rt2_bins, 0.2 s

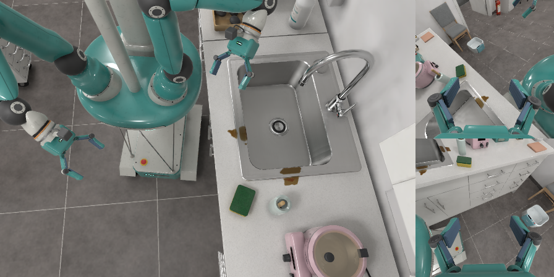R 453 -5 1125, 35 67 -65, 93 -31 18, 96. L 202 368 1207, 74 -36 -57, -57 -79 -25, 96. Camera 647 341 1920, -35 -2 -94, -7 100 1

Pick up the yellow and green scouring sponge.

0 128 128 128 128 128 128 0 128 128 128 128 128 128 32
